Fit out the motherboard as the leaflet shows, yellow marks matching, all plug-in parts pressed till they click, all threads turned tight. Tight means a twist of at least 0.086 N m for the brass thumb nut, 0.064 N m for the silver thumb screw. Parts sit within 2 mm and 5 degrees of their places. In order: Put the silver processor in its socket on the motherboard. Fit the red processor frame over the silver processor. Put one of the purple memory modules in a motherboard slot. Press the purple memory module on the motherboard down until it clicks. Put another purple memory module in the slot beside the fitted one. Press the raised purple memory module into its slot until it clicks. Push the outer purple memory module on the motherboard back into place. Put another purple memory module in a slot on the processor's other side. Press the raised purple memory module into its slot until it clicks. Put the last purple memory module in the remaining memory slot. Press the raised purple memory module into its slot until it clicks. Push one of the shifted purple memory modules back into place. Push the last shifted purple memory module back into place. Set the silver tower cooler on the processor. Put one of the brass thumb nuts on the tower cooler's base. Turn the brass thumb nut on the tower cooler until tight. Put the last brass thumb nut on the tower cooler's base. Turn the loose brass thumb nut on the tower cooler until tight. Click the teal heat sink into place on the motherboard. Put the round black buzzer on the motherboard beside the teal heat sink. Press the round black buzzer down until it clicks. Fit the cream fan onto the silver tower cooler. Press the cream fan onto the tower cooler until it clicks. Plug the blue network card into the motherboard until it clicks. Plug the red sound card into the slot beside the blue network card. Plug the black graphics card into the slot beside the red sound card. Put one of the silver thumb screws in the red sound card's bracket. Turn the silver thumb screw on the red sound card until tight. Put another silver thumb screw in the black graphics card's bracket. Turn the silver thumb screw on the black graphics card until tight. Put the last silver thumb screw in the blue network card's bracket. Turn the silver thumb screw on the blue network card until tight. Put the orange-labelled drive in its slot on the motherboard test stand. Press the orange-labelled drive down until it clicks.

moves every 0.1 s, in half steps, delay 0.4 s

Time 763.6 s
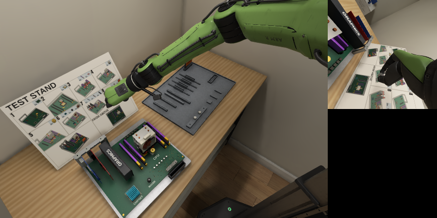C551 R446643371458582539420487441001t515536624i516559625m507545564r490542556e543561372

R465502440480530503500t503512496i501490497m500500499r500501499
R469502440478530501500
R471502443478530499500
R475504445476530497500
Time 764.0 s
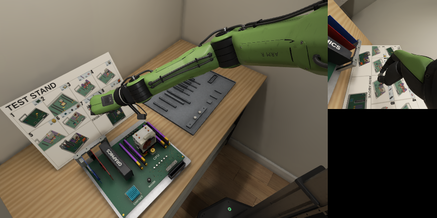C551 R436643360461583539410475463001t515536624i516559625m507545564r490542556e542575364

R478504449476528497500
R482502453478528495500t501511496i502489496
R484502457478528493500
R488502461478530493500
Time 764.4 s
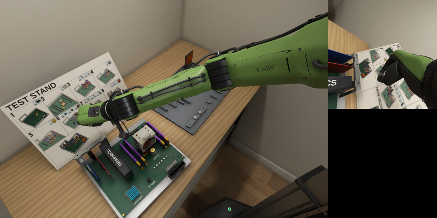C551 R430644347469589533405471489001t517536624i516560625m507545563r490543556e538586352

R490502467478530493500
R491502476480530493500
R495502482482532491500t500511497
R498504490482532491500
